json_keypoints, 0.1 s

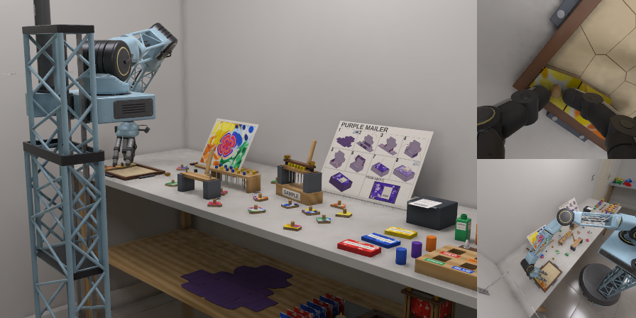R 498 694 44, 0 1 -100, -75 -67 -1, 13, tips 0 -20 176, 30 104 172, 0 17 178, -30 104 172. Camera -823 -1824 583, 61 77 -19, 79 -62 0
{"arm": {"points": [498.1, 692.8, 163.8, 510.7, 704.7, 44.0, 486.1, 682.7, 43.7], "thumb": [0.0, -19.5, 176.0], "index": [30.3, 104.5, 171.8], "middle": [0.0, 16.8, 178.3], "ring": [-30.3, 104.2, 171.8]}}

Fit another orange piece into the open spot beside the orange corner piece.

{"arm": {"points": [501.3, 679.3, 195.4, 521.4, 696.1, 75.6, 481.8, 664.3, 75.2], "thumb": [0.0, -29.5, 176.0], "index": [30.3, 118.5, 162.8], "middle": [0.0, 26.8, 178.3], "ring": [-30.3, 118.2, 161.8]}}
